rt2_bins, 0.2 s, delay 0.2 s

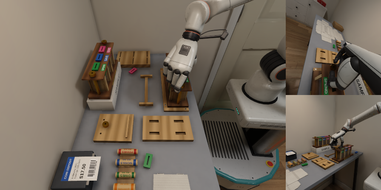R 508 140 135, 3 3 -100, 40 91 4, 21, tips 23 37 154, 24 96 157, 9 62 105, -14 57 94, -30 55 84. Base. Camera 609 644 620, 9 -67 -73, -100 -10 -3

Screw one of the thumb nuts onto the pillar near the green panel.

0 127 129 128 128 128 194 217 128 128 128 128 128 128 128 128 128 128 128 128 128 128 128 128 128 128
